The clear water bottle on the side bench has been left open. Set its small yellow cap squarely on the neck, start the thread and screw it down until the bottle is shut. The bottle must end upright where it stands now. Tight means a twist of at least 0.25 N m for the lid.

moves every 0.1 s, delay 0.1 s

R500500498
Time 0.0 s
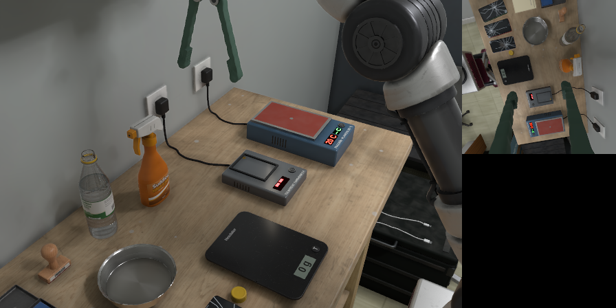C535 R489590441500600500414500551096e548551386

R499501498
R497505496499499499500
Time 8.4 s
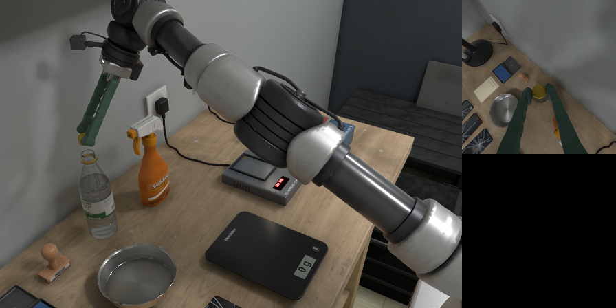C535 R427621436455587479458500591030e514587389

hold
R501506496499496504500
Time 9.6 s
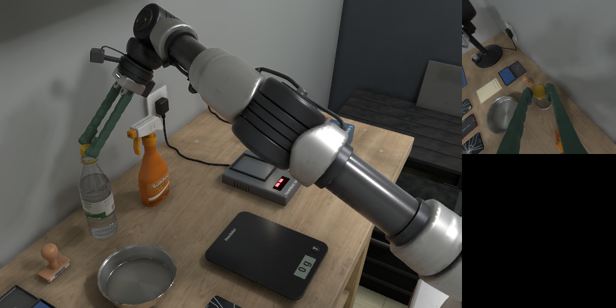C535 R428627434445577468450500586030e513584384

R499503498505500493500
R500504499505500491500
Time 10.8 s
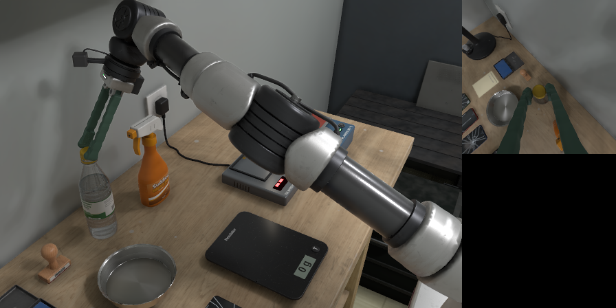C535 R428629434456586476452500588030e511587385

R498515499501524499500e492492465
R498515499501531498500e493491459
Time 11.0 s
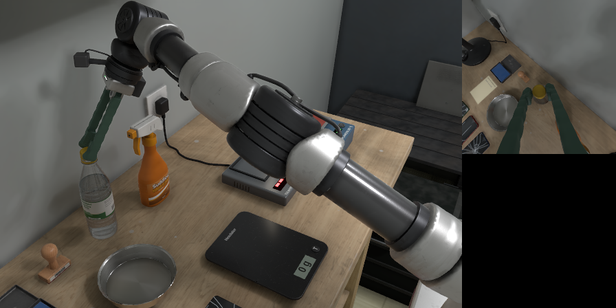C535 R427629434453586481462500593030e510585378

R499515499501536498500e493494458
R499515500500538498500e493501460
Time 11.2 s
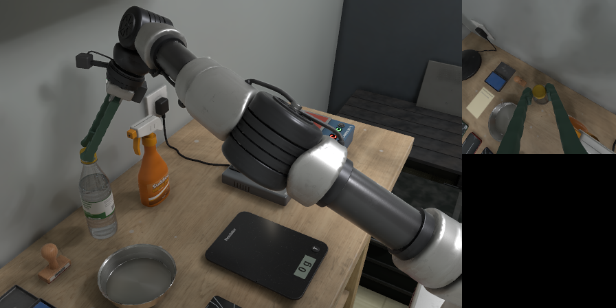C535 R427629434449586492483500599030e509582368

R499515500500538498500
R499515500500537498500
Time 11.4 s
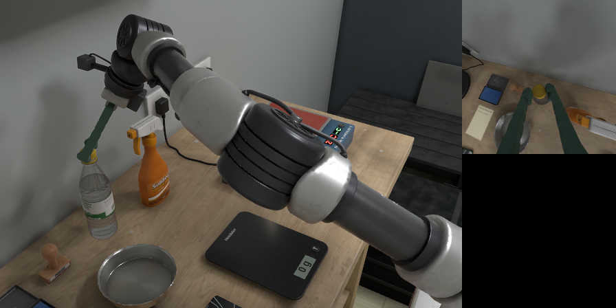C535 R427629434449586506512500599030e507581357

R499514500500538498500
R499514500499537498500e487526487
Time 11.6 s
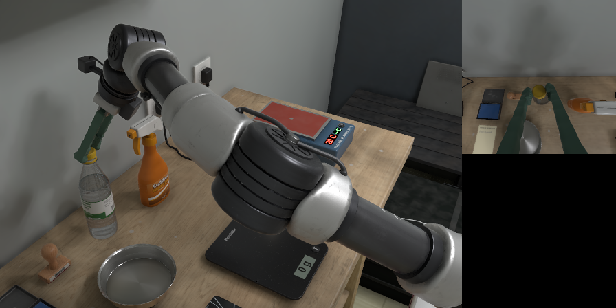C535 R427629434452586520538500592030e506583349

R499514501499538498500
R500514501499538498500
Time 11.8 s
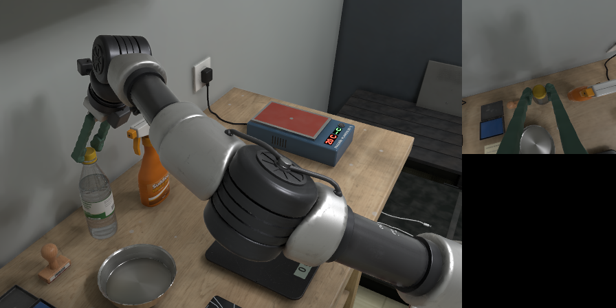C535 R427629434459586532562500578030e504587344

R500514502499537499500
R501513504498533500500
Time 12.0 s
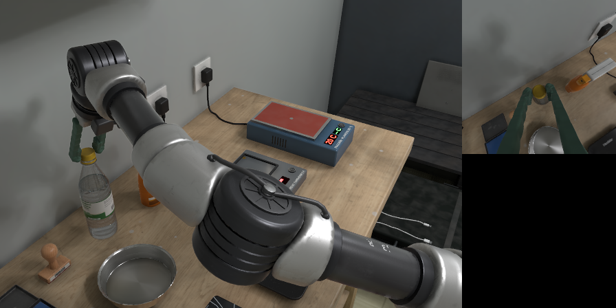C535 R427629433471585543582499558030e501593343

R502512505497527500500
R504509508496520501500
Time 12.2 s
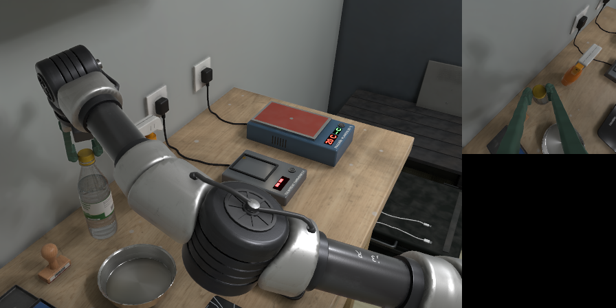C535 R427629432483585550594498535030e500596347

R507506514495514502500
R507504514496507502500
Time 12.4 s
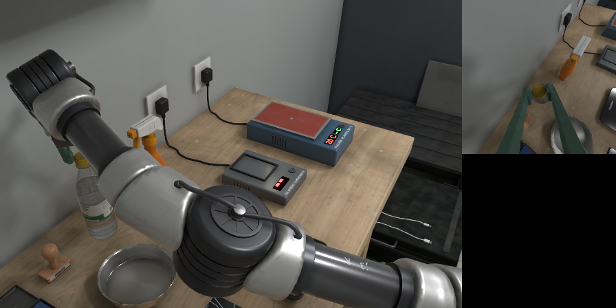C535 R426629431491585553598497520030e499598353

R503502504499502500526
hold
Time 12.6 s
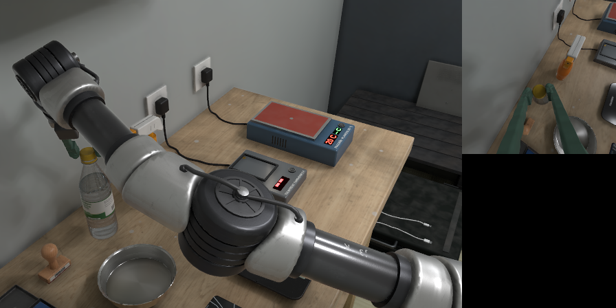C535 R428629434492586550599501515030e500597357

hold
hold
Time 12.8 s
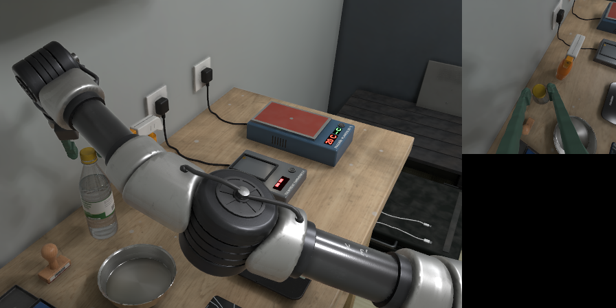C535 R427629434493586550599500514046e500598357

R504498506499499500500
R502499503499492500500e498503485
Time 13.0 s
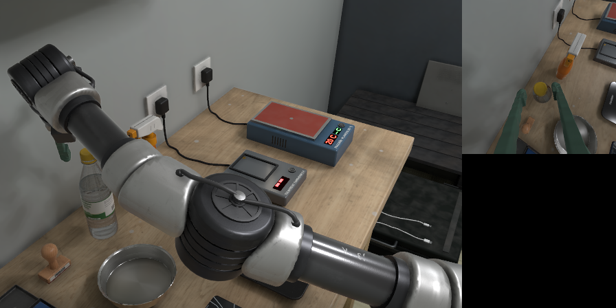C535 R427630433493586550599499514056e500598357

R500499499500483500500
R501499499500473500500
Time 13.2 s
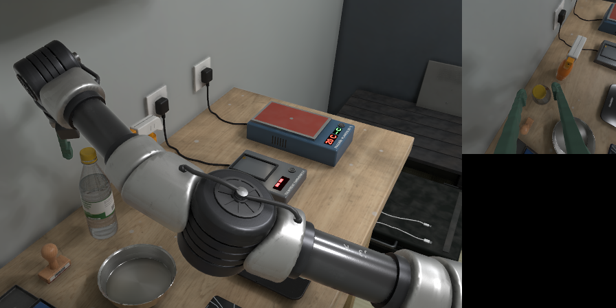C535 R428629434491587549598500519056e500597356

R502499501500464500500
R501500502500460499500e509479482
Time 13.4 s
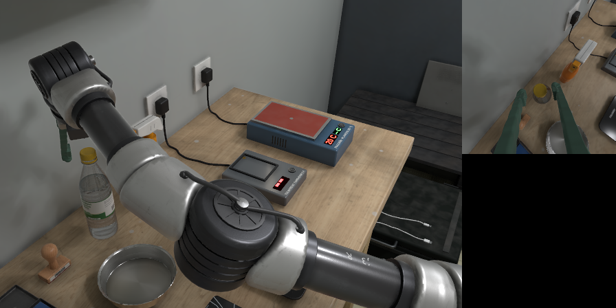C535 R427629434481586547593500538056e500595350

R500500501500459499500
R500500501500458499500e511479507
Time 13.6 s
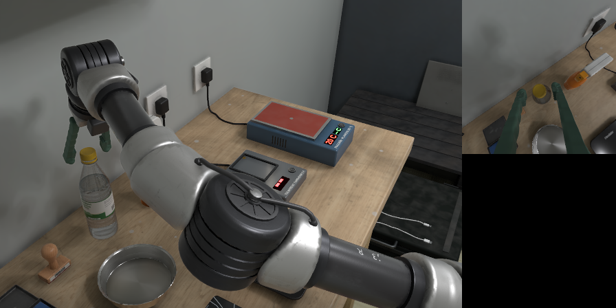C535 R428629434468586539577500563056e503589347

R502500501500458499500
R501500501499458499500e509488527
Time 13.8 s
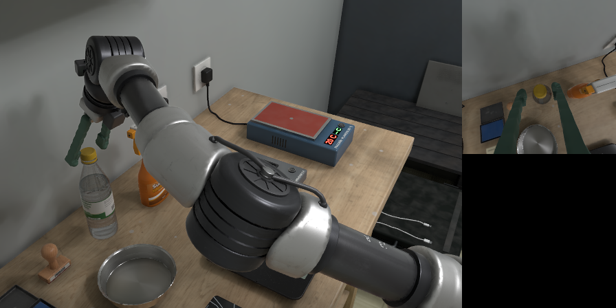C535 R427629434458587528554499584056e506584351

R500500501499458500500
R500500501499458500500
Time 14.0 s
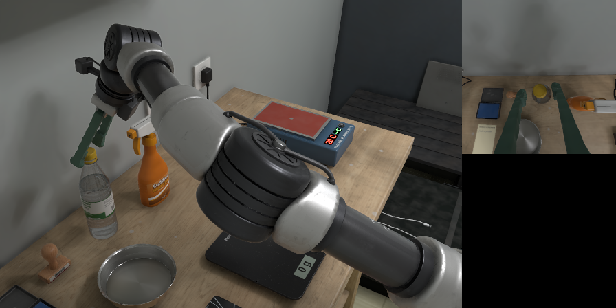C535 R428629434452587513525499597056e508580359

R500500501499460500500e504512545
R500500501500466500500
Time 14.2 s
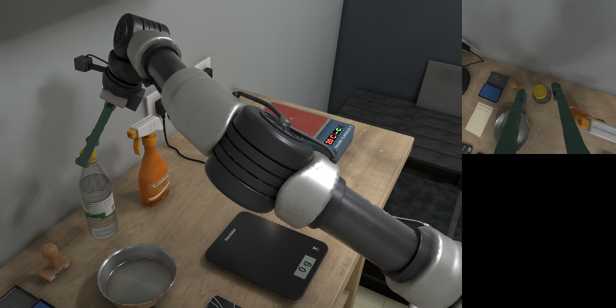C535 R427629433451587497494499600056e510580370

R500501501500473500500
R500500500499481500500
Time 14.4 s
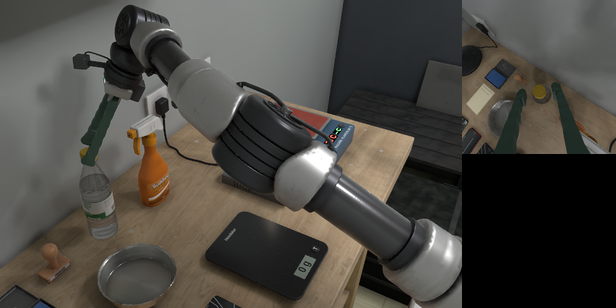C535 R427629434453587485468499595056e512584381

R501500502499489501460
R500500502499495501460
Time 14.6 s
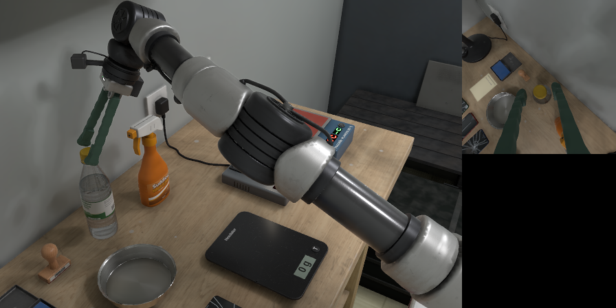C535 R428629433457587478454500589056e514588390

R500500501499499500460
R500500501500500500461
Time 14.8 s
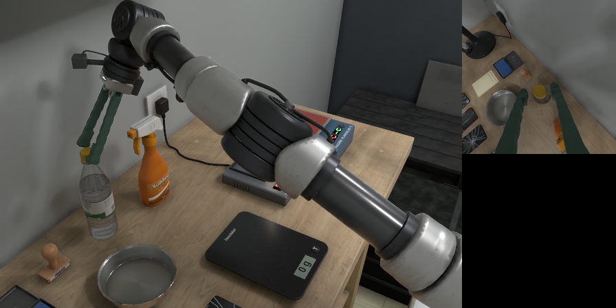C535 R428629433457587476450500587039e514589393

hold
hold
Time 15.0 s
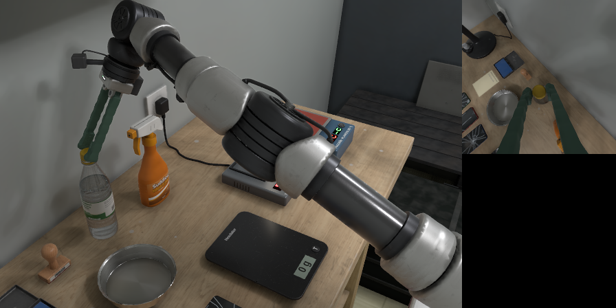C535 R428629433457587475450500586030e514589393

R499501502500501500500
R499504502500505500500
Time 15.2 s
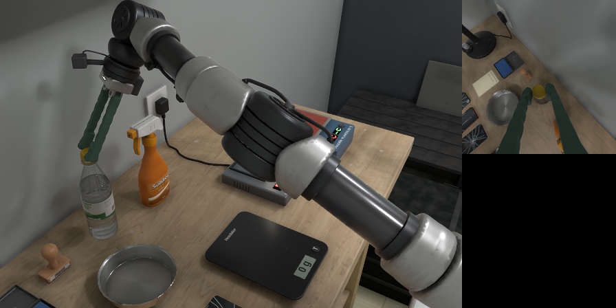C535 R428629433457587475450500586030e514589393

R499508501500510500500
R498511501500517500500e485488450
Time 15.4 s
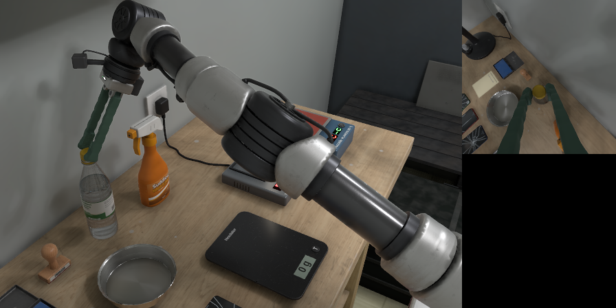C535 R428629433456587476452500588030e514588391

R497514501500524499500e484489442
R498514501501530498500e485490436
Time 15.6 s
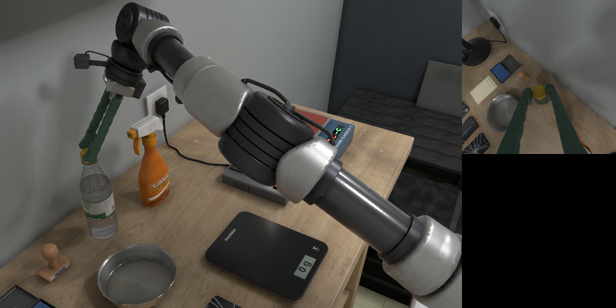C535 R428629433453586481463500593030e512585384

R499514501501536498500e485494433
R499514501500538498500
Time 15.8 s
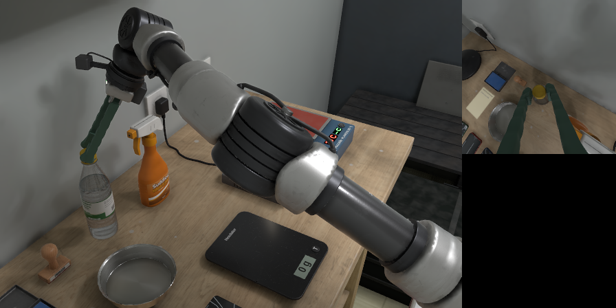C535 R427629434449586492483500599030e511581374

R499514501500538498500
R499514502500538498500
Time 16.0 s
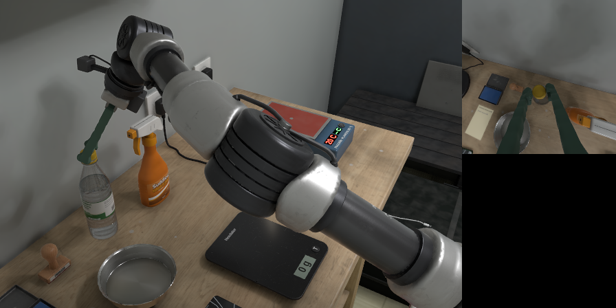C535 R427629434449586506511500599030e509580363

R499514501500538498500e483526454
R499514501500537498500e482533462
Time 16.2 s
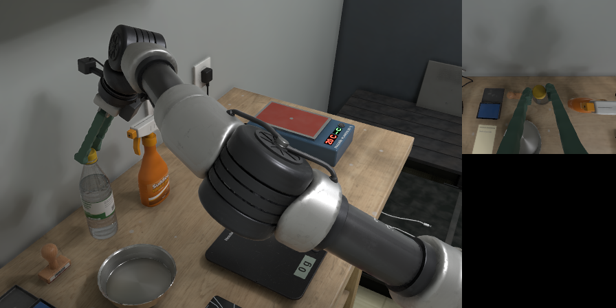C535 R427629434452586520539500592030e507580354

R499513501499537498500e484534473
R499513501499538498500e484535485
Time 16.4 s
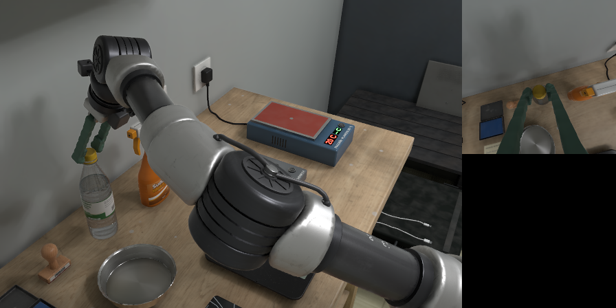C535 R427629434460586532562500578030e505585348

R499513501499537498500e486535496
R500512501499533499500e488530506
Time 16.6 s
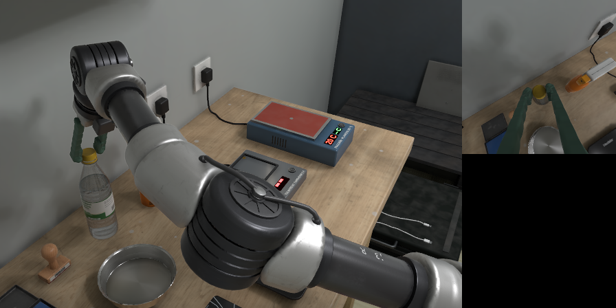C535 R427629434470586542582500558030e502591347

R500511501499527499500
R500508501499521499500
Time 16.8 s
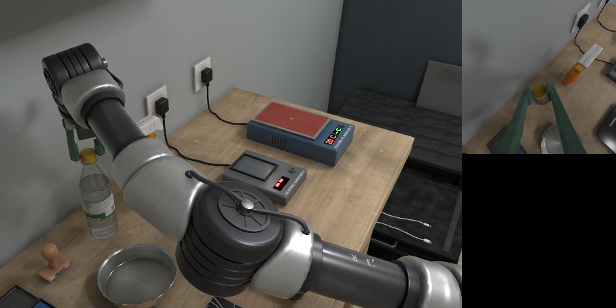C535 R428629434481586548593500536030e500596349

R501505501499514499500
R501504500499507499500
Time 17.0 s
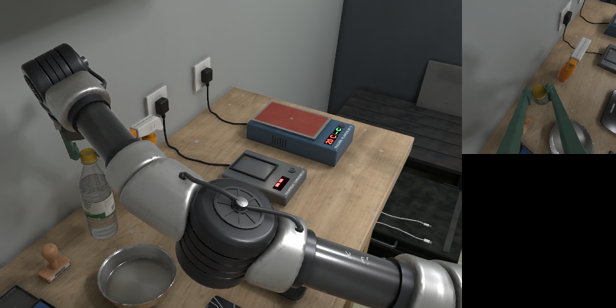C535 R428629434490586550598500521030e499598354

hold
R501504500499501500500
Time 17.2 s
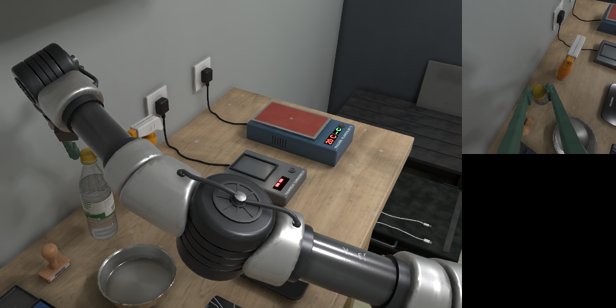C535 R428629434493586551599500515030e499598357

R501504501
R501504501499500499526
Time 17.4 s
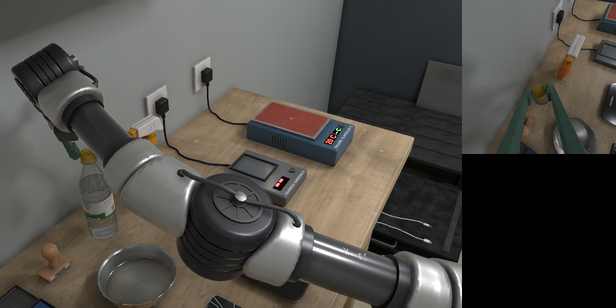C535 R428629434493586551599500514030e499598356

R501502500
R501498501499499500500
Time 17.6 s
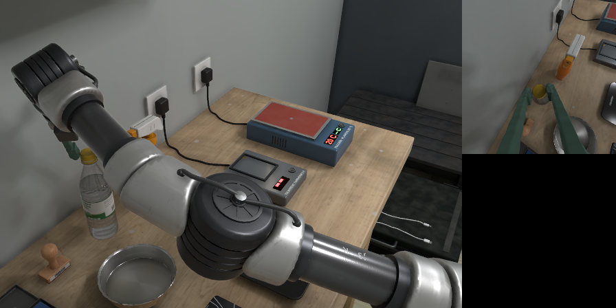C535 R428630434493586550599499514038e499598357

R501494503499492500500
R500492505500482500500
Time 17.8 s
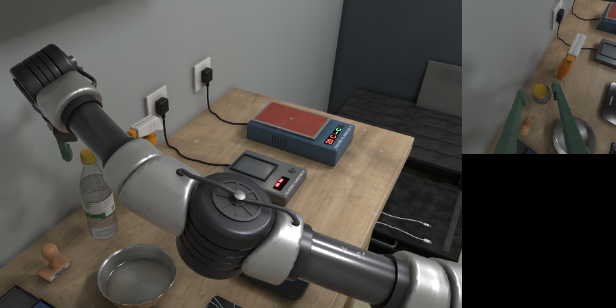C535 R427630434493586550599499515056e500598357

R498490504500469500500
R499490501500459500500
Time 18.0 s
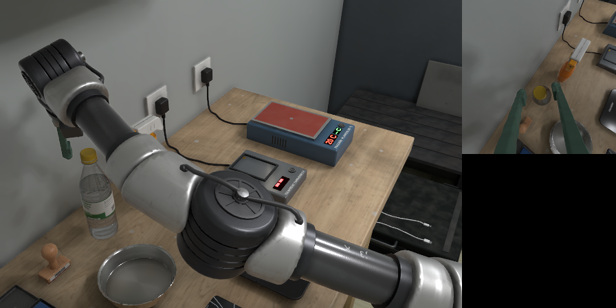C535 R427628435487586549596499527056e500596355

R500493500499456500500
R500497499500454499500
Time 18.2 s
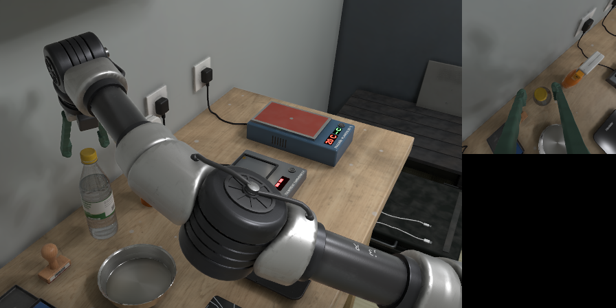C535 R427626435473586543584499554056e503589351

R499499499500454499500
R499500499500455500460
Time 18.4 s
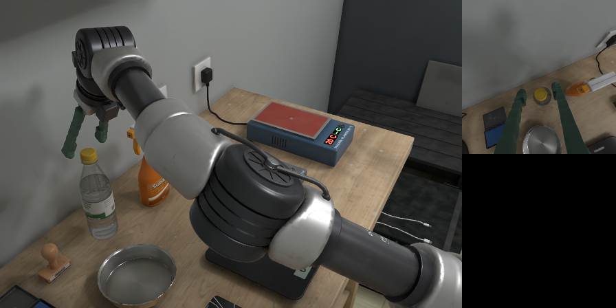C535 R427625435461587531561499579056e507582352

R500499500499455500460
R500500499499456500460e505504541
